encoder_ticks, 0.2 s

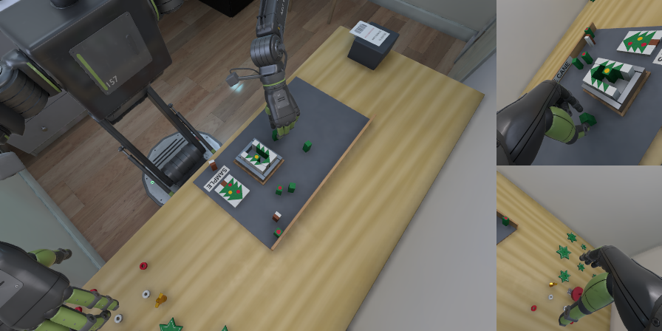R joints 90 64 -52 105 -104 97 -145, 479 -335 274, 0 0 -100, 100 0 0, 96, tips 15 -12 123, 21 106 124, 4 106 125, -13 107 122, -28 104 102. L joints 108 55 -118 119 64 -46 50, 475 177 57, 1 1 -100, -90 44 0, 11, tips 15 -28 124, 15 -65 126, 6 -44 74, -10 -40 66, -21 -39 59. Torso joints 374. Base. Camera 673 -151 672, -28 28 -92, 77 64 -4
3070,2781,1454,3242,867,3152,394,96,15,-12,123,21,106,124,4,106,125,-13,107,122,-28,104,102,3280,2676,702,3398,2774,1527,2612,11,15,-28,124,15,-65,126,6,-44,74,-10,-40,66,-21,-39,59,374,0,0,2048

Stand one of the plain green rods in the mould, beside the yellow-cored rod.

3070,2781,1454,3242,867,3152,394,96,15,-12,123,21,106,124,4,106,125,-13,107,122,-28,104,102,3272,2675,702,3398,2763,1530,2619,11,15,-28,124,15,-66,126,6,-44,74,-10,-40,66,-21,-39,59,374,0,0,2048
